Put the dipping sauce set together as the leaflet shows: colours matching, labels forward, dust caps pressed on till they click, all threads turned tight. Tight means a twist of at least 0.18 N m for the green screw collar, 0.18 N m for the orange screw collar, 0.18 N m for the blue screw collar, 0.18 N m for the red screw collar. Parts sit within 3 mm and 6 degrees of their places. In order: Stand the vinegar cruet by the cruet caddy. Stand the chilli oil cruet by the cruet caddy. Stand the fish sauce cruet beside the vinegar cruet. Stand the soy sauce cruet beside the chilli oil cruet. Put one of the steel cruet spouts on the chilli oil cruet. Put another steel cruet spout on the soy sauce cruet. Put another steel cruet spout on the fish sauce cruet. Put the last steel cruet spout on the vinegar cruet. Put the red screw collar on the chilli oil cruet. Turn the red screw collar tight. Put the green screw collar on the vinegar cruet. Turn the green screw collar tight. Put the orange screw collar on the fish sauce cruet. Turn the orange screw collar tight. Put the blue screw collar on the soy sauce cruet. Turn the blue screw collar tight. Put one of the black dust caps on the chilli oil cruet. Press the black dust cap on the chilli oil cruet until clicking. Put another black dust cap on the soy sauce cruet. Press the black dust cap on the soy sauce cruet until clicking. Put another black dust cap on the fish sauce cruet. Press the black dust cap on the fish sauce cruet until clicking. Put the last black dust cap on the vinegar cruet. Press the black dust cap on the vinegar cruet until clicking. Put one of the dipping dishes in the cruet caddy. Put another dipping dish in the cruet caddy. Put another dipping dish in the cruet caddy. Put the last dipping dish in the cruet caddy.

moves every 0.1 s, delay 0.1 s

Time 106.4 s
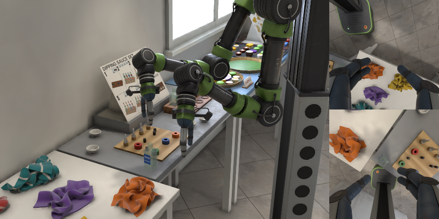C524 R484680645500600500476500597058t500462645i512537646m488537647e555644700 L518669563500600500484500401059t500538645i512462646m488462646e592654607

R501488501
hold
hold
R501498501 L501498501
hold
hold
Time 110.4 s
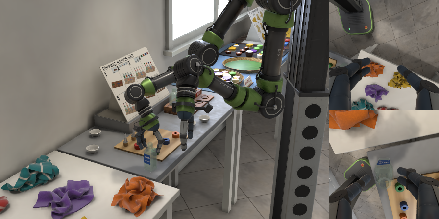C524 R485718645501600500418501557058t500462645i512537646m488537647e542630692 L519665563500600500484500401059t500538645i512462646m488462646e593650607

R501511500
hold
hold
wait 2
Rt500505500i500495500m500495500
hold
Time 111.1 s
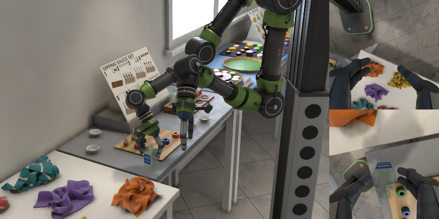C524 R485722645501600500418500557058t500462645i512537646m488537647e539626690 L519665563500600500484500401059t500538645i512462646m488462646e593650608

R501499502500501500500i500495500m500495500
Rt500505500i500495500m500495500
Rt500504500i500495500m500495500
Rt500504500i500495500m500495500
Rt500504500i500495500m500495500
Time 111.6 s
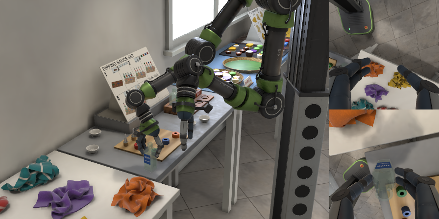C524 R485722645501600500419500558045t500468645i512530647m488530647e539626690 L519665563500600500484500401059t500538645i512462646m488462646e593650607

R501498500t500500501i500499500m500499500
R502492500t500507499i500495499m500495499
R502485501t500514496i500490497m500490497
R503475507499499501500t500520493i500485496m500485496
R505469515499497501500m500485496
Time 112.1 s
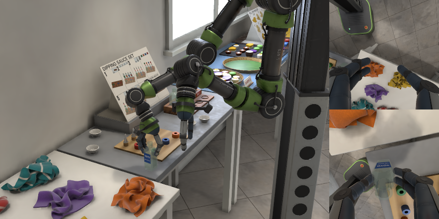C524 R485719645501600500419500558039t500471645i512528646m488528647e540628691 L518665563500600500484500401059t500538645i512462646m488462646e593650607

R509469533500492501500t500519494i500484496m500483496
R511474550500488501500
R506480563499486506500
R496482569498486512500m500483495
R485483572498486519500
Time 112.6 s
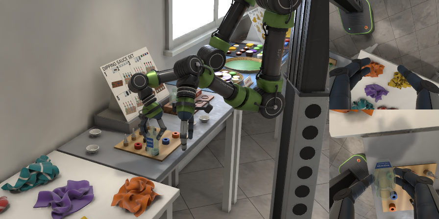C524 R486708664494600498411496545038t500472645i512528646m488528647e554640704 L519665563500600500484500401059t500538645i512462646m488462646e593650607

R477482576499486524500
R475481579503484525500
R477480583507481525500
R482480585511478522500
R488480587515475519500
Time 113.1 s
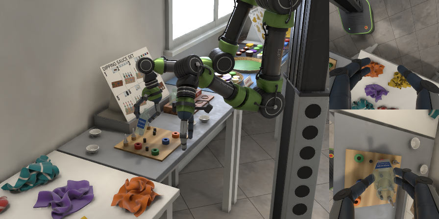C524 R475700696463593494409465522038t500472645i512528647m488527647e566645715 L519665563500600500484500401059t500538645i512462646m488462646e593650607

R495481588519474513500
R503482589521473508500
R511482588523473502500
R520484587523473498500
R528484584522475492500
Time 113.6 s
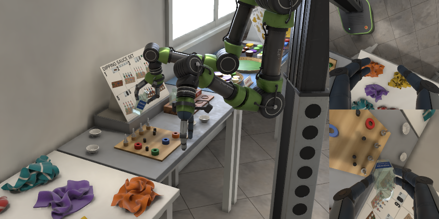C524 R475694728452588501414453481038t500472645i512528647m488527647e571647720 L519665563500600500484500401059t500538645i512462646m488462646e593650607

R535485582520477488500
R541485579517480484500
R546485576514482482500
R552486573510485480500
R556486570506487479500
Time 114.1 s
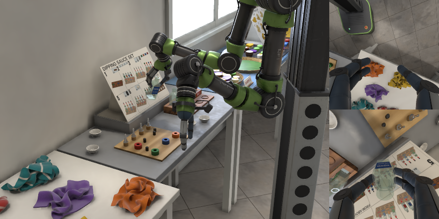C524 R491687765469594510420480444038t500472645i512528647m488528647e576648724 L519665563500600500484500401059t500538645i512462646m488462646e593650607

R560487567501490478500
R562487565497491479500
R562487565493491481500
R558488567491489484500
R548489574493486489500
